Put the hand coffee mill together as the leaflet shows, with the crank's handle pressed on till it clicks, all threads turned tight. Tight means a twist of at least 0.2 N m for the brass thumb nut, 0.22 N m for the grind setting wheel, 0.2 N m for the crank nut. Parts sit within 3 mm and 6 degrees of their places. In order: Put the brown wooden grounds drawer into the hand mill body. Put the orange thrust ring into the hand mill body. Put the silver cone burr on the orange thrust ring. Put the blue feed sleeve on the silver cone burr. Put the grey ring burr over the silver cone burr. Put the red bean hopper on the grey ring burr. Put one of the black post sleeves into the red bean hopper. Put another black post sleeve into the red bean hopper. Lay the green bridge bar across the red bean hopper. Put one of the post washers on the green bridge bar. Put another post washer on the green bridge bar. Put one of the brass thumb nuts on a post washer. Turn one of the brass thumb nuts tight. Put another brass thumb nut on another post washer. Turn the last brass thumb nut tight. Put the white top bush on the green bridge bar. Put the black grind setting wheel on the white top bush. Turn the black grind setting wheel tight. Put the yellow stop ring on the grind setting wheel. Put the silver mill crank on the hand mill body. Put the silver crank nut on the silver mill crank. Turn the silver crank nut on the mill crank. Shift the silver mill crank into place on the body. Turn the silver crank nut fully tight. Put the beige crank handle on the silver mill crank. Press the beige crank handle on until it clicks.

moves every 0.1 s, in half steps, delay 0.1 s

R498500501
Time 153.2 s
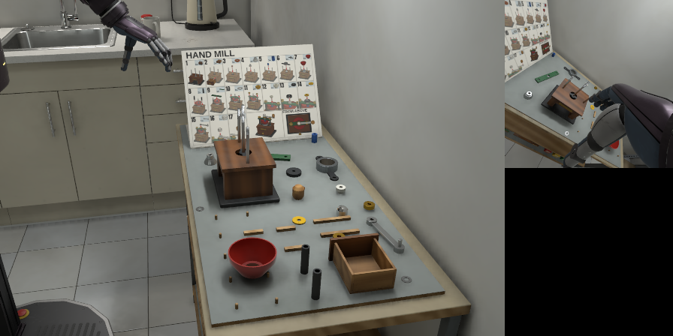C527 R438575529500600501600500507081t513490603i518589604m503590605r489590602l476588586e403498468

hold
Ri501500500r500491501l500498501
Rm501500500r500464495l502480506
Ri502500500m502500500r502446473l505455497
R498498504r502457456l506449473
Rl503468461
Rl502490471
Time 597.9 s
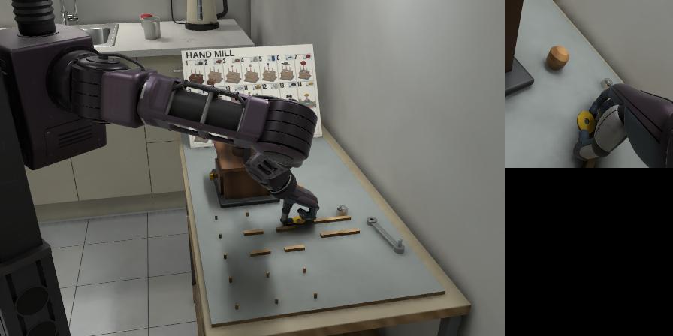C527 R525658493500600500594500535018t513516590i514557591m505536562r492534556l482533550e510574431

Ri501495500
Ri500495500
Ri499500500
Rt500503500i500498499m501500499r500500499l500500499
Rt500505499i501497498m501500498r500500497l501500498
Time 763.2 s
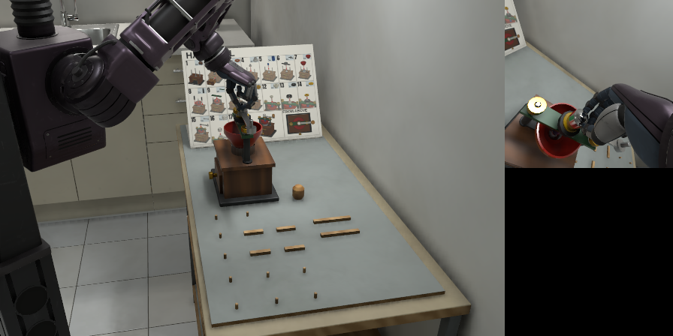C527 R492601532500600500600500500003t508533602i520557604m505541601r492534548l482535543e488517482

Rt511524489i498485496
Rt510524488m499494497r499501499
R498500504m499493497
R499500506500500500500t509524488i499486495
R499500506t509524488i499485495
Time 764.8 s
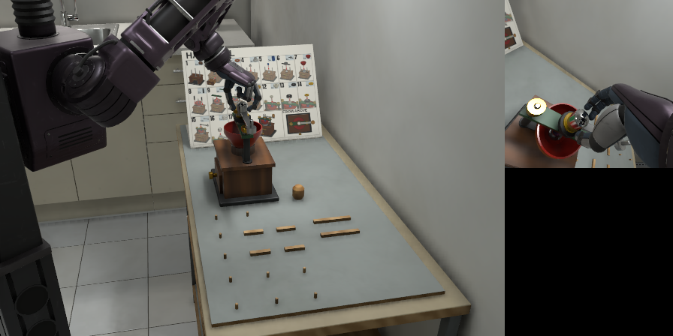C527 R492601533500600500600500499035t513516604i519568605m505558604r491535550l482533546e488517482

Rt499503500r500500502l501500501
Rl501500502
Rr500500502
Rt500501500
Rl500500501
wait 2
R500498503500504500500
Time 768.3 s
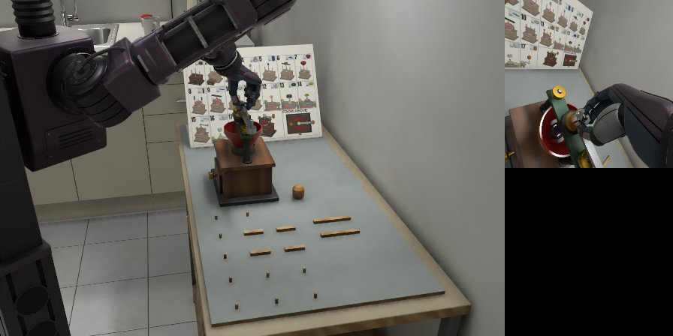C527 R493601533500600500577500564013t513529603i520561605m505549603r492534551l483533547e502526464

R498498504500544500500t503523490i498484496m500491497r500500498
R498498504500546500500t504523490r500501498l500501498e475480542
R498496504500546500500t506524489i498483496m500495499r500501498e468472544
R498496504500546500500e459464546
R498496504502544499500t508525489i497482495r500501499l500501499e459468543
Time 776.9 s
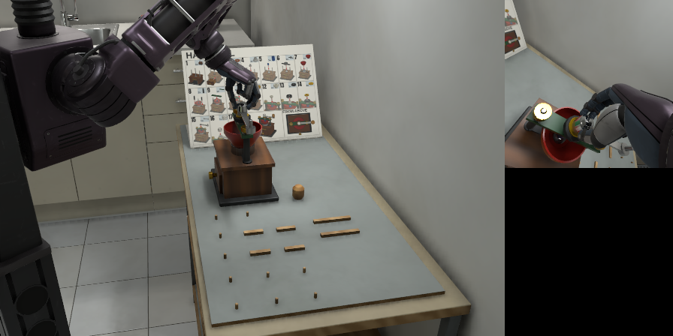C527 R492601536500600500600500500018t508523604i521552605m505556605r492536547l482535543e488518483

Rt500497500i500504500m500504500
R497500500t501493500i500508500m500508500r500499501l500500501
Rt504493500i499509500m500506500r500498503l501498502
Rt505496500i499506500m500503500r500499505l500499504
Rt504499500l500499503
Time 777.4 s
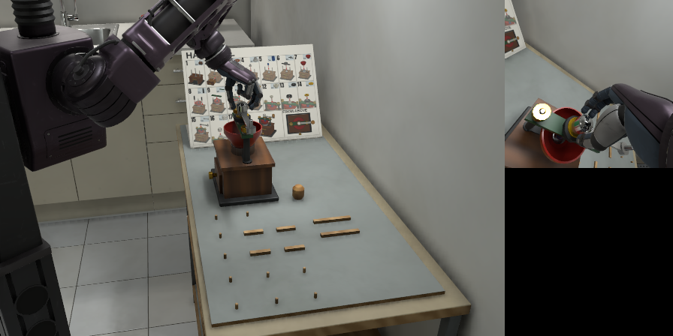C527 R492601536500600500600500500035t509515605i521561605m505563606r492534549l482533544e488518483

Rt502501500i499500500r500500502
Rt501501500r500500502l500500501
Rl500500501
Rr500500502l500500501
Rr500500502l500500501
R497498500l501500501
R497488500l501500501e489486498
R497474500r500500501l500500501e477470494
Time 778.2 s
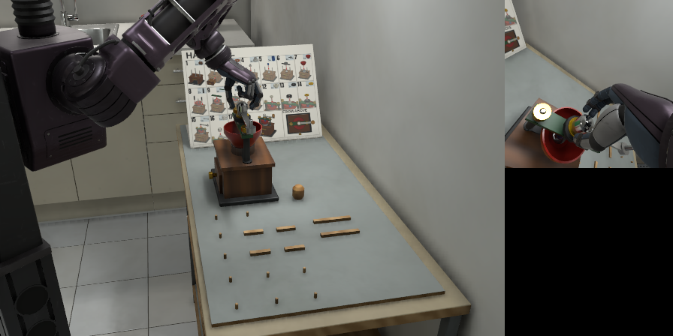C527 R492601536499600500600501500034t512516604i520562605m505563606r492534554l482533548e488518483

R496468501l500500501e477468492
R496468501l500500501
R496478501
R498490501
hold
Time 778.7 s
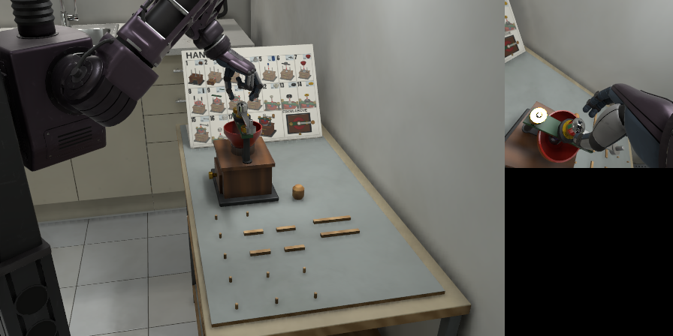C527 R492595536500600500600500500034t512516604i520562605m505563606r492534555l482533549e485513482

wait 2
Ri500501500
Rt500496501i499507502m500493496
Rt501487501i497516501m499481485
Rt500479500i494522499m499475468
Rt501479498i495519497m500483468
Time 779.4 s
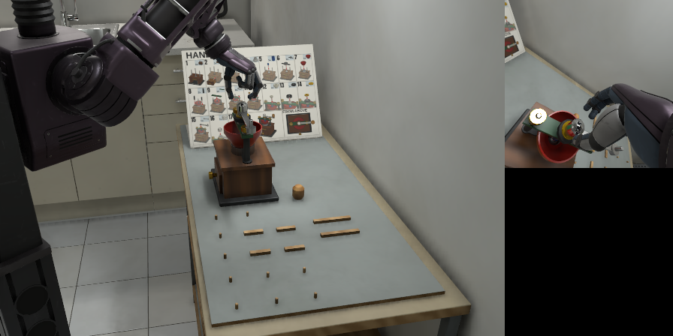C527 R492594536500600500600500500038t512511605i519570607m505554600r492534555l482533550e485513481

Ri496511497m501493475
Rt500493498m501498490
Rm500499495
Rm500500497
hold
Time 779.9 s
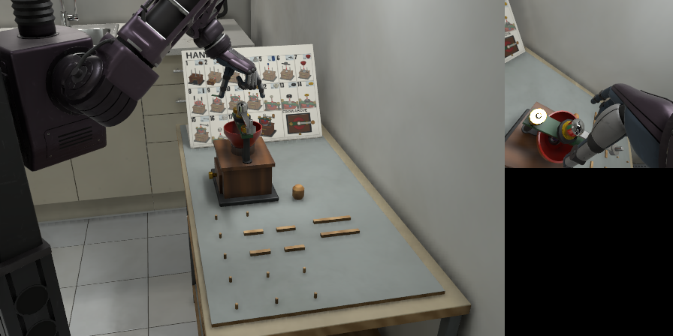C527 R492594536500600500600500500060t512489603i513589603m505536564r492534555l482533550e485513481

hold
Rm500500499
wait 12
R497478500t500514502i499484502
R500454497500494500500t500517502i499482502
R513436494500478500500i500484501
R525438487500460500500t500510500i500494500
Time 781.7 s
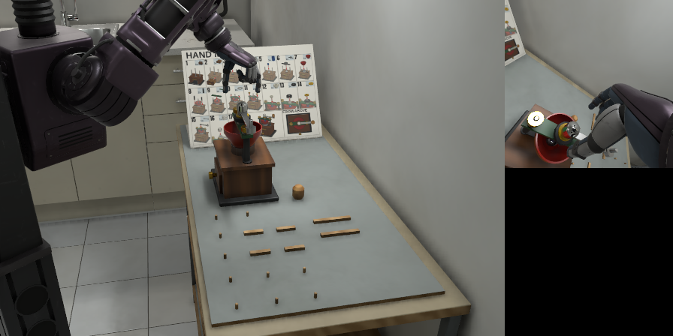C527 R492589535499600500600501502040t512502605i512574605m505537562r492534555l482533550e485511479

R536458482500444500500t500508499i500496500e532496412
R543482478500434500500t500503499i500496500e550522404
R546498478500430500500t500502500e567550400
R547500480500428500500t500502500i500496500e575578397
R547500480500428500500t501512499i501488499m500500498r500500498l500500499e567590400
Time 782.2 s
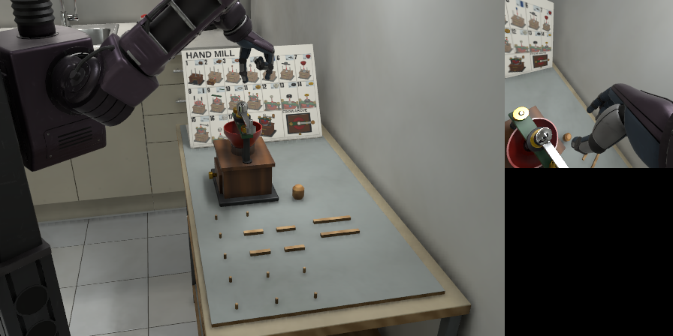C527 R502582531499600500587501549029t512510604i512567605m505537562r492534555l482533550e494514459

R547500480500430500500t500504500i500496500m501500500r500499500l501500500e548582411
R546500478500428500500t500498500i500504500m500500501l500500501e530566421
R546500478502428499500r500500501e518552434
R546500478502428499500
R547500480502428499500i500501500
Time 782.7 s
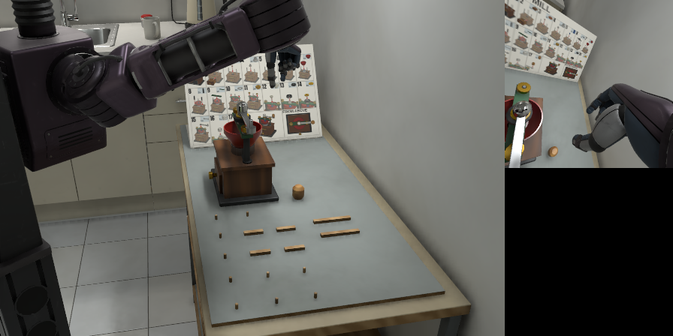C527 R514582526499600500544500590026t513513604i513566605m505536563r492534555l482533550e505531439

R545502481500428500500
R545512481500428500500
R536548482499438498500
R529586485500452497500
R516612491500470497500e513552508
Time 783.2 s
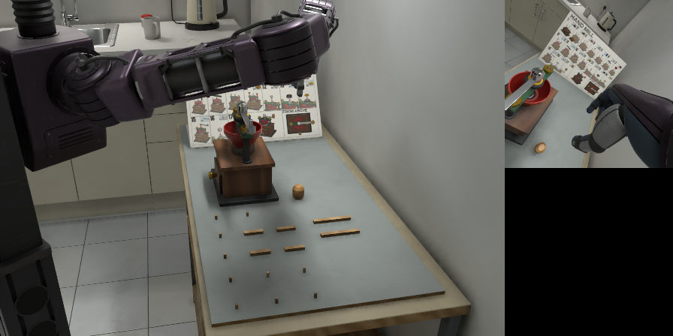C527 R526591521500600500488500599027t513512604i513566605m505536563r492534556l482533550e510546436

R508620497e510546508
R500622500500494500500e509544513
R497624500
R496622501
R496622501
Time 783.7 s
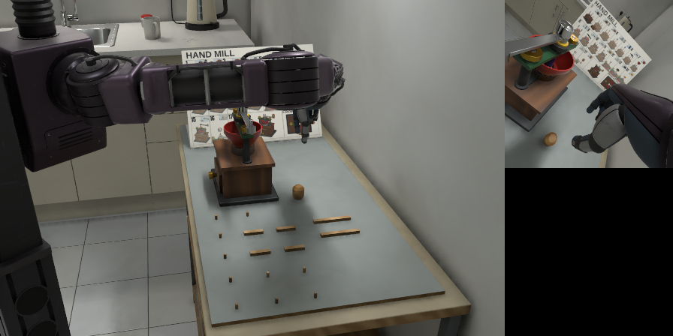C527 R527617520499600500481500598027t513512604i513566605m505537563r492534556l482533550e512555438

R496616501
R497604500e501546519
R497576500
R497546500
R497522500
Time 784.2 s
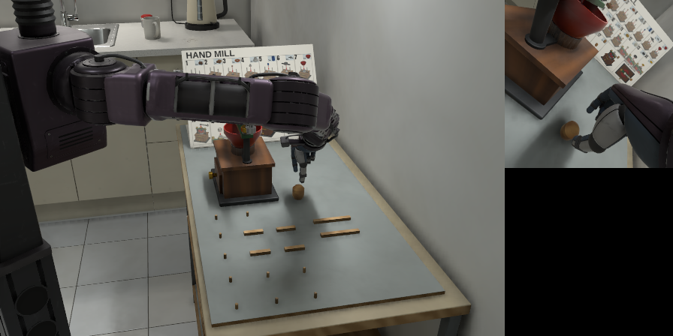C527 R527642520499600500481500598027t513512604i513566605m505537563r492534556l482533550e512568443

hold
hold
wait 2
R499514498
R500532497
R499542498
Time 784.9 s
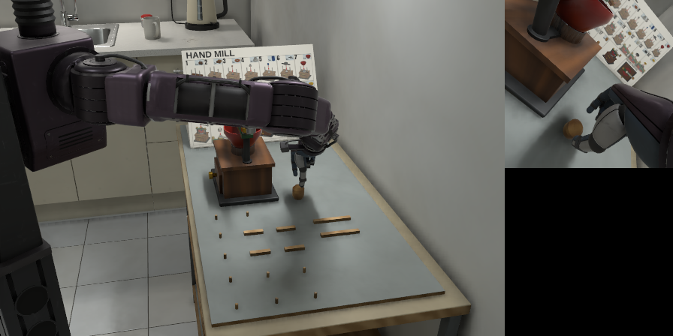C527 R527644520500600500481500598027t513512604i513566605m505537563r492534556l482533550e512569444

R499538498
R497524500
hold
hold
Rt500506500i500495500
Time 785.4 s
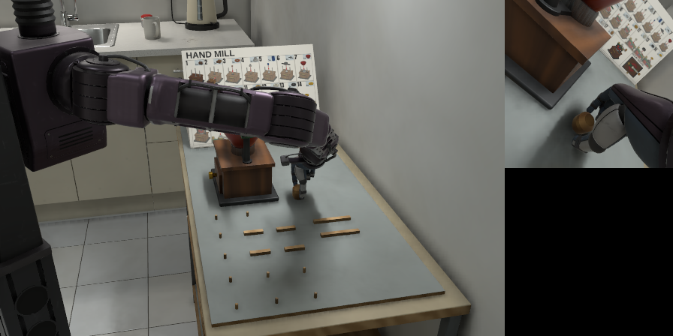C527 R527651520500600500482500598027t513512604i513566605m505537563r492534556l482533550e512574445

hold
Ri500495500
Rt500504500i500495500
Rt500504500i500495500
Rt500504500i500495500
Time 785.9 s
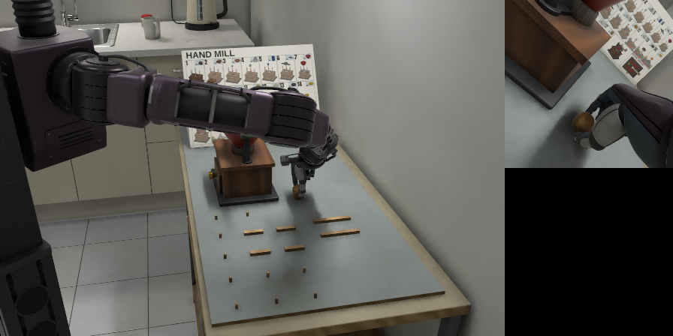C527 R527651520500600500481500598018t513518604i513561605m505536563r492534556l482533550e512574445

Rt500499500i500499500
Rt500505499i500494499m500500499r500500499l501500499
Rt501510497i501489497m500500497r500500497l501500498
Rt501514496i502487496
Rt501513497m500500497l500500498
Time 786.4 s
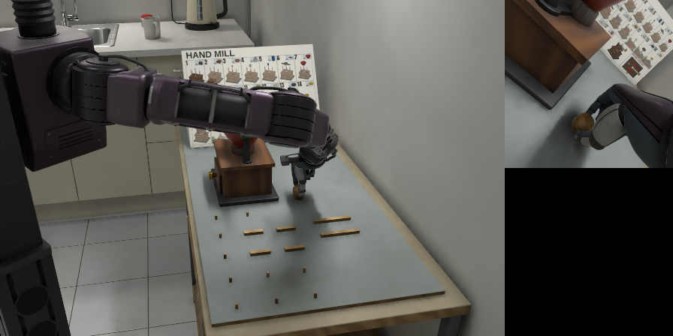C527 R527651520500600500481500598014t513520604i513557605m505537560r492534553l482533549e512574445

Rt501514497i502487497m500500497r500500498l500500498
Rr500500498
Rm500500497r500500498l501500498
hold
Ri501486496m500500497r500500498l500500498
R497486500
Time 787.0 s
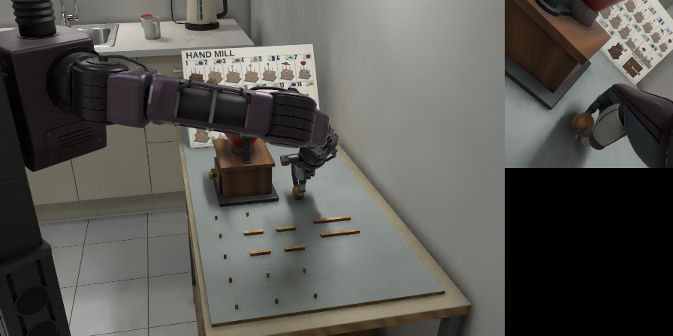C527 R527651520500600500481500598014t513520604i513558606m505537556r492534551l483533546e512574445

R497462500
R497430500m500501498r500501498l500501499
R498404501e503442481
R497388500
R497382500
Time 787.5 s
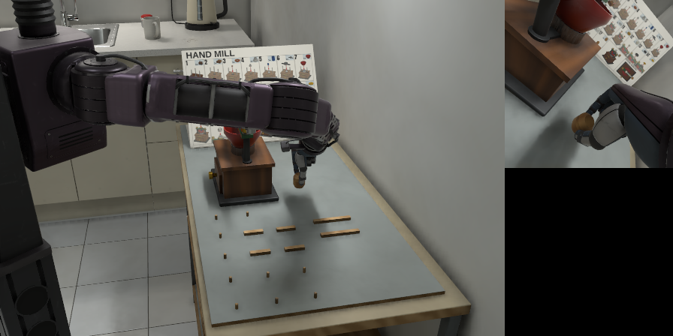C527 R527640520500600500481500598014t513520604i512557605m505537553r492534548l482534544e512568442

R497382500r499501499l500501499
R498382501e494446480
R494382499
R485382496
R466390490
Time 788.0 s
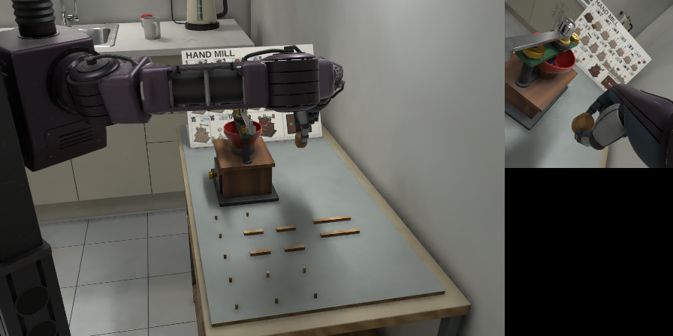C527 R527612520500600500482500598015t513520604i512557605m505538553r491535547l482535543e511554437

R446404482
R424422475
R408440466e480476446
R400456465
R396466463
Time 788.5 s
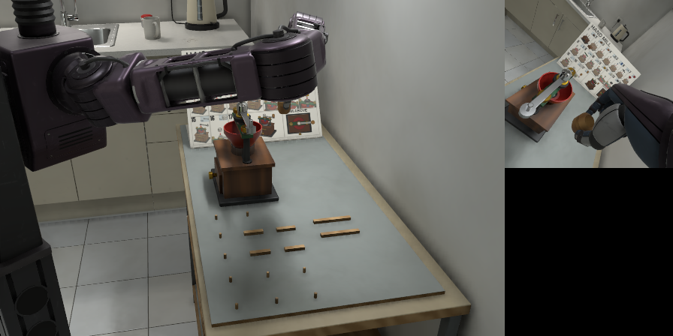C527 R511589514500600500482500598015t513520604i512557605m505538553r491535547l482535543e507545425

R416486471
R447512483
R477524494
R493518500
hold
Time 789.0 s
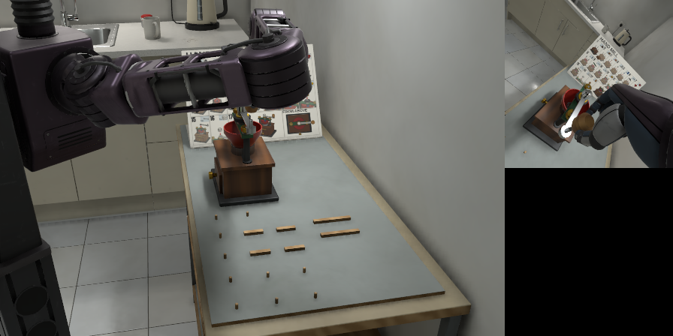C527 R497589508500600500482500598015t513520604i512557605m505538553r491535547l482535543e505546420

hold
hold
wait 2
R500500503
Rt500513497r500501500
hold
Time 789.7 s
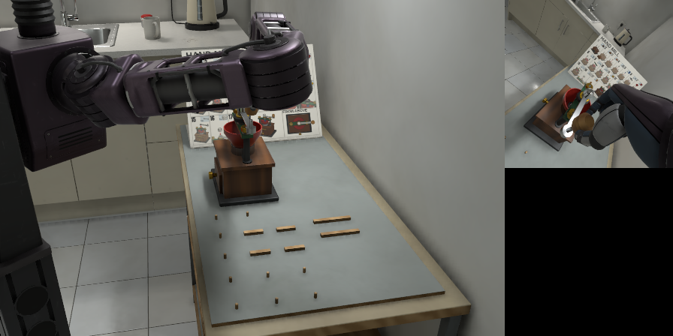C527 R498590509500600500481500598015t513520604i512557605m505538553r491535547l482535543e506547420

hold
R497500502
R497504502
R496508501
R497510500
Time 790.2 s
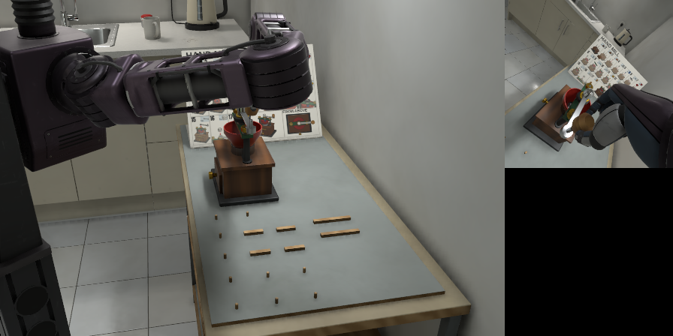C527 R497590509500600500481500598015t512520604i512557605m505538553r491536547l482535543e506547420

R497510500
R497510500
R496510501
R497510502
R497510502
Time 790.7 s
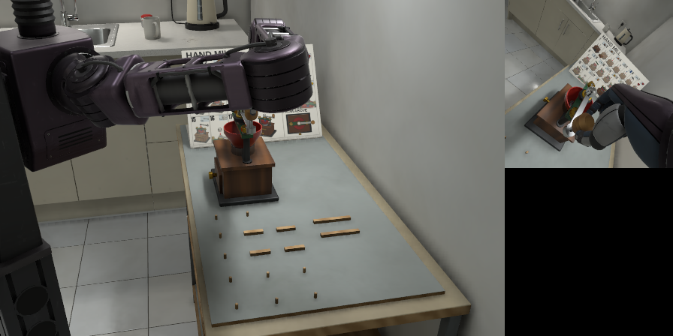C527 R497593509500600500481500598015t512520604i512557605m505538553r491536547l482535543e506548420

R498510501
R497510500
hold
hold
hold
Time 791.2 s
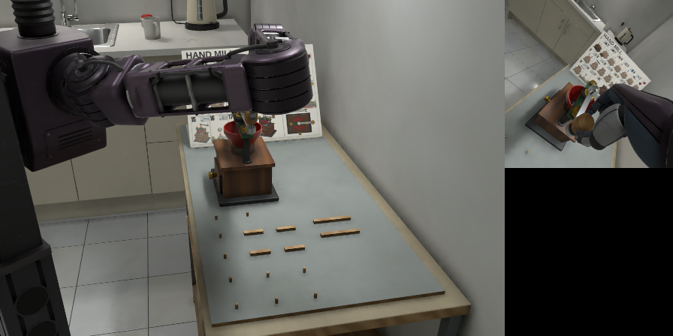C527 R497595508500600500481500598015t512520604i512557605m505538553r491536547l482535543e506549420

hold
R498500501
R498504501
R498506501
R498508501
R498508501
R497508502
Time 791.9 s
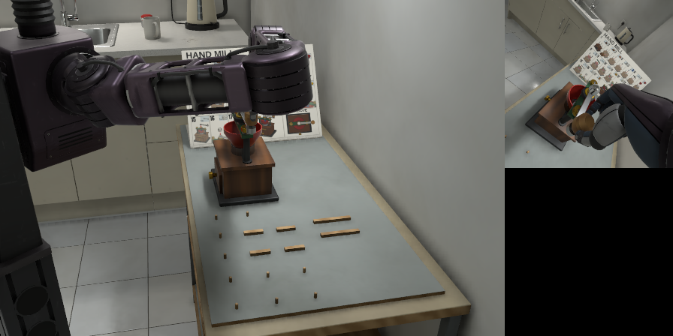C527 R497596508500600500481500598015t512520604i512557605m505538553r491536547l482535543e506549420

R497508502
hold
R498502501
hold
hold
Rt501509498i502491498
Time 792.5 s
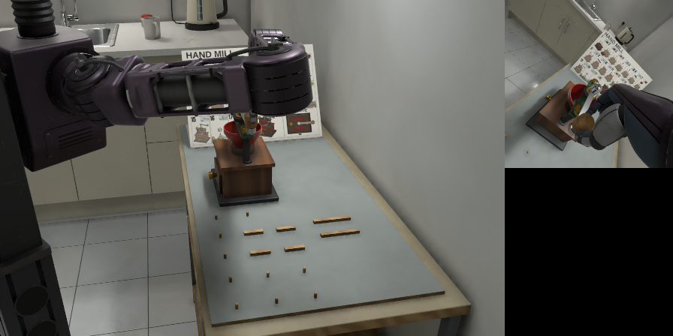C527 R497597508500600500481500598015t512520604i512557605m505538553r491536547l482535543e506549420

Rt500503500i500497500
Rt500499500i500501500
Rt500497500i500503500
Rt500496500i500505500
hold
Ri500503500m500499503r500499502l500499502
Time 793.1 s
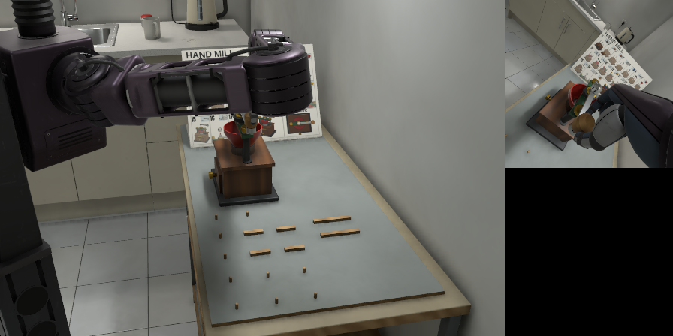C527 R497598508500600500481500598020t512517604i512560605m505538553r491536547l482535543e506549420

Rt501499500m500500505r500498503l500498503
Rt501500500m500500505r500498505l501498505
Rm500500505r500500504l500500503
R498496501t500496500i500505500m500500504r500500502l500500503
R498482501m500499504r500500502e497488495
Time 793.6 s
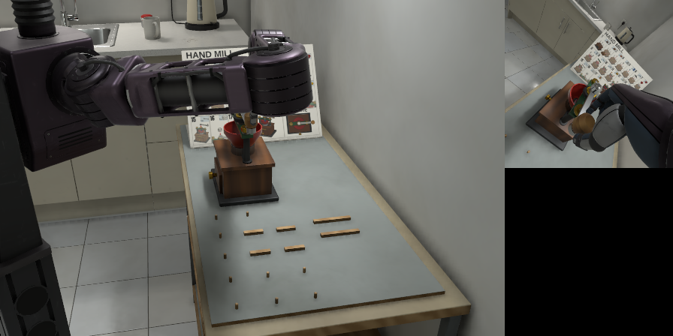C527 R497598509500600500481500598023t512515604i512563605m505537558r491534552l482533547e506549420

R498466501t500496500
R497460502r500500502l501500501
R496466501r500500502
R497480500
hold
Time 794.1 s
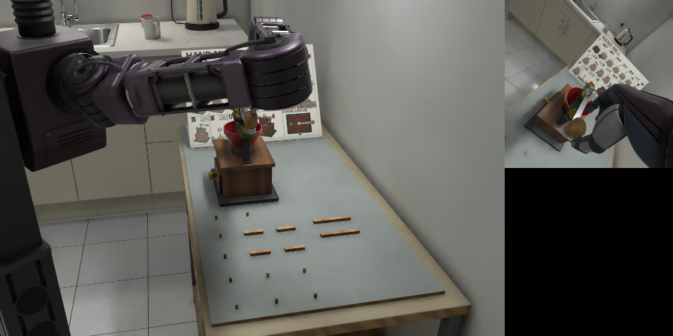C527 R497591509500600500481500598029t512511604i512568605m505536562r492534555l482533550e505546420

hold
hold
Rt501500500i500501500
Rt515507501i501509500m500501507r500500501
Rt537526493i503527494m499511529r500499515l501498505
Rt544545479i506539486m498548542r497523541l497507526
